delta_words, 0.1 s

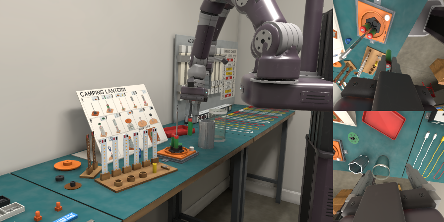R 205 153 1531, 0 100 0, 25 0 97, 94. L 99 239 1141, -10 98 -19, 89 0 -45, 17. Base. Camera 407, 0 18 98, 100 -2 0

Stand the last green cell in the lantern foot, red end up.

R right 0 tipaway 0 L left 4 down 3 away 62 cw 16 close 17 B500500500
